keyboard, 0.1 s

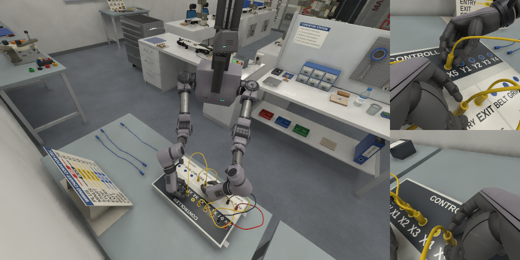R 7 861 438, 68 73 -6, -30 20 -93, 9, tips 14 29 124, 22 63 125, 5 44 68, -11 40 62, -27 39 55. L 115 860 484, -27 69 67, 83 -19 53, 11, tips 16 -27 124, 22 -64 125, 5 -44 74, -11 -40 66, -27 -38 59. Base. Camera 936, 4 68 73, 100 -6 0

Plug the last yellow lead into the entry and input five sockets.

R> r3 x1 middle 0 0 1 L> r2 w1
